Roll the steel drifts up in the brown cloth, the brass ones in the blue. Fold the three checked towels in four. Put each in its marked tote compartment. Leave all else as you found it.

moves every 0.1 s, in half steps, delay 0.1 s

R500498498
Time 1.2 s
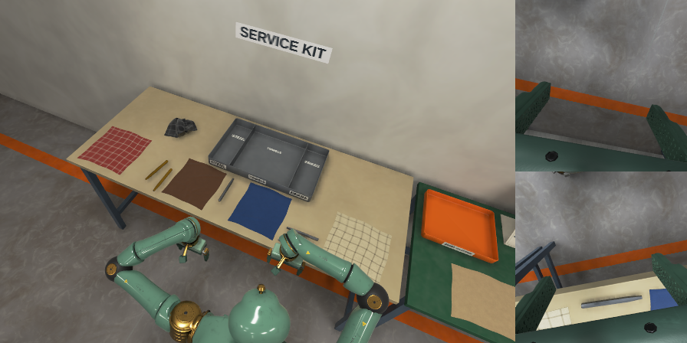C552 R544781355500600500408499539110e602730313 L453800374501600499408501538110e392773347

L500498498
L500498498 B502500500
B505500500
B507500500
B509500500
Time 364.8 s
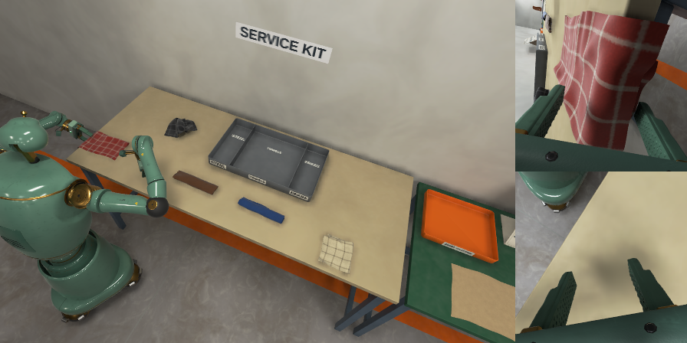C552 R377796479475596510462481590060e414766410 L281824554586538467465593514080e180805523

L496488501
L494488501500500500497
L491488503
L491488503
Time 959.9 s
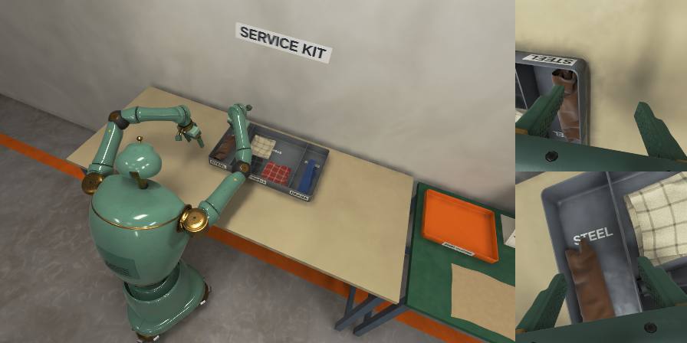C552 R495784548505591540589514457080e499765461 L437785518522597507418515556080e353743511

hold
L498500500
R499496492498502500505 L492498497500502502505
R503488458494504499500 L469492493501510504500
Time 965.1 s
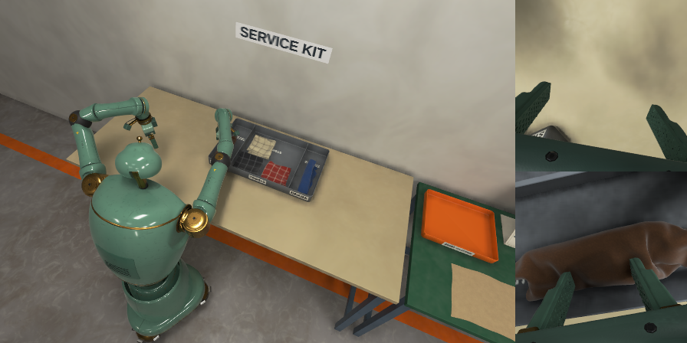C552 R475813544500600500463500407064e475766472 L388774511508600504458500591110e314741505

R500504498500498500500
R500504498
R500506500
R500506500
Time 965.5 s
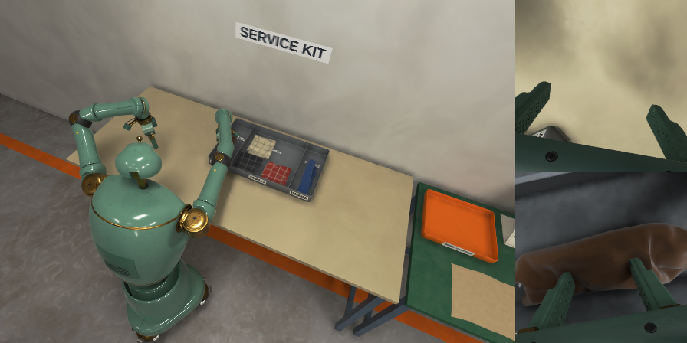C552 R475815544500600500464500407064e475767472 L388774511508600504458500591110e314741505

hold
hold
hold
R500500498
R500502498
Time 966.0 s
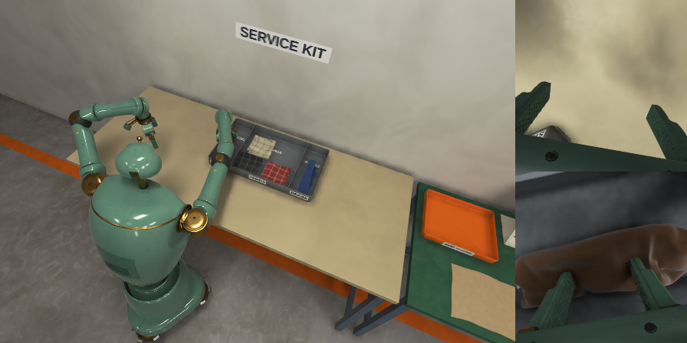C552 R475816544500600500464500407064e475767472 L388774511508600504458500591110e314741505

R500502498
R500504498
hold
hold
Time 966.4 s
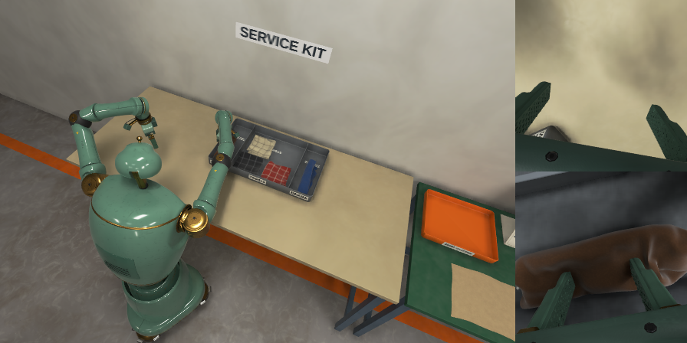C552 R475816544500600500464500407064e476767472 L388774511508600504458500591110e314741505

R502504498
R507504497
R509502495
R509504495
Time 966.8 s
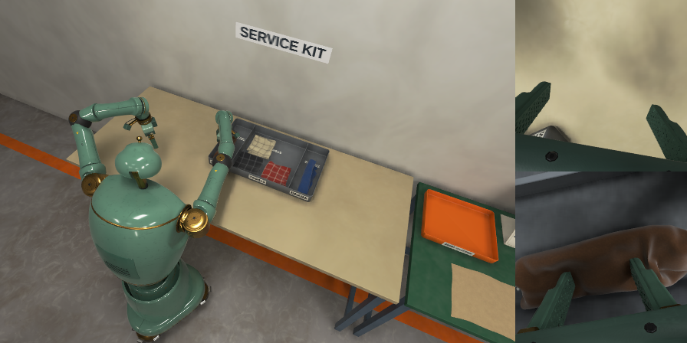C552 R475816544500600500464500407064e476767472 L387774511508600504458500591110e314741505

R509504495
R509502495
R511502496
R511504496
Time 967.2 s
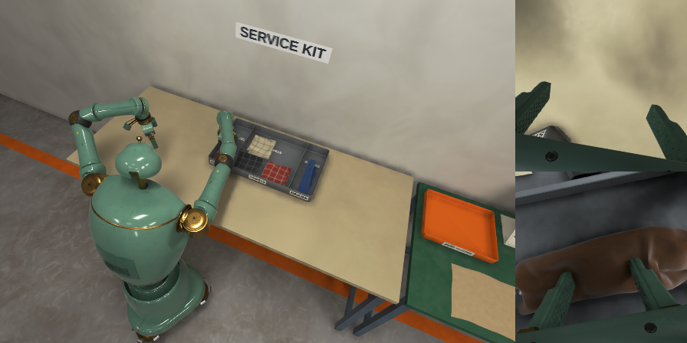C552 R477816543500600500464500407064e479767471 L388774511508600504458500591110e314741505

R509504495
R509502495
R509502495
R509502495
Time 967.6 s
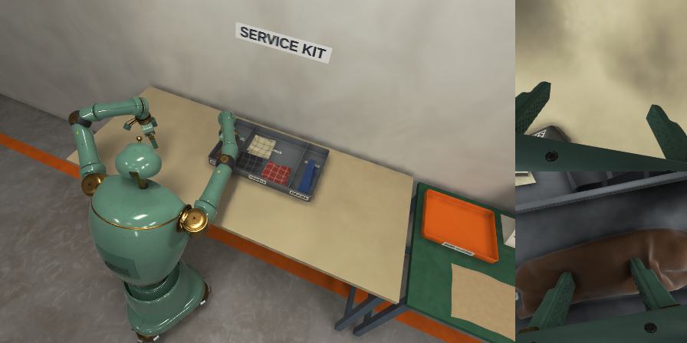C552 R479816543500600500464500407064e481767471 L388774511508600504458500591110e314741505

R509502495
R509502495
hold
hold
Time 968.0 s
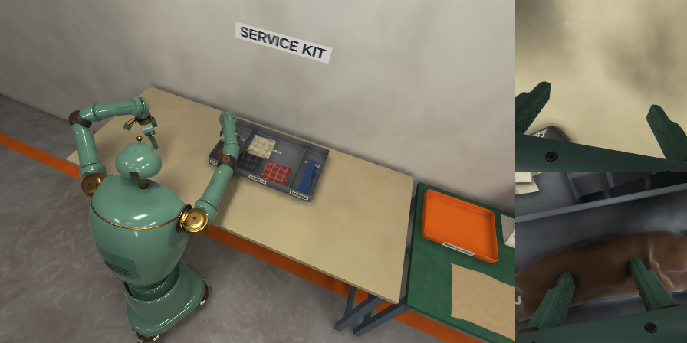C552 R480816542500600500464500407064e482767470 L388774511508600504458500591110e314741505

hold
hold
R505502497
R507502495
R509502495
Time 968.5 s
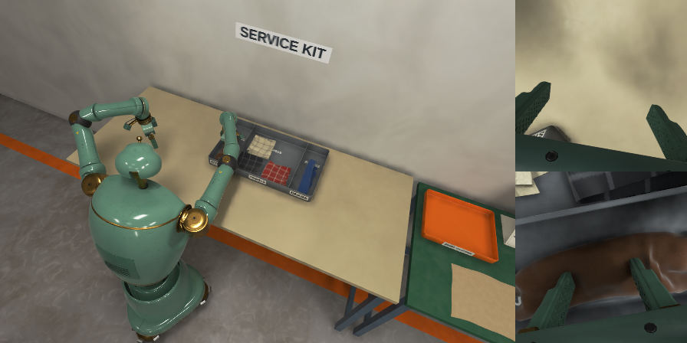C552 R481816542500600500464500407064e483767470 L387774511508600504458500591110e314741505

R509502495
R509502495
R509502495
R509502495
